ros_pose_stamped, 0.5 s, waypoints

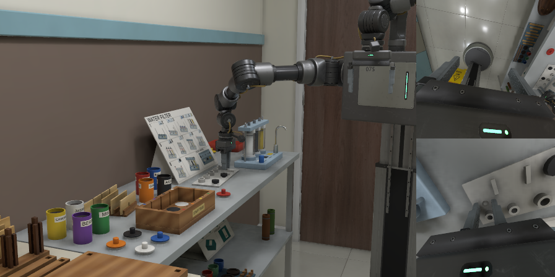R 300 -632 25, 0 0 -100, 97 26 0, 27. L 452 80 407, 0 0 -100, 26 -97 0, 110. Base. Camera 1994 758 528, -74 -65 -17, -66 75 0
right_pose: {position: {x: 0.2999, y: -0.6324, z: 0.0249}, orientation: {x: 0.607, y: 0.794, z: -0.001, w: 0.000}}
right_gripper: {position: 0.0269}
left_pose: {position: {x: 0.4522, y: 0.0804, z: 0.4074}, orientation: {x: -0.991, y: -0.131, z: 0.000, w: 0.002}}
left_gripper: {position: 0.1100}
base: {forward: 0.0000, left: 0.0000, turn_left: 0.000}

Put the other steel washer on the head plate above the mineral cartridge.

right_pose: {position: {x: 0.3000, y: -0.6325, z: 0.0196}, orientation: {x: 0.607, y: 0.794, z: -0.001, w: 0.001}}
right_gripper: {position: 0.0000}
left_pose: {position: {x: 0.4521, y: 0.0805, z: 0.4074}, orientation: {x: -0.991, y: -0.131, z: 0.000, w: 0.002}}
base: {forward: -0.0002, left: 0.0000, turn_left: 0.001}
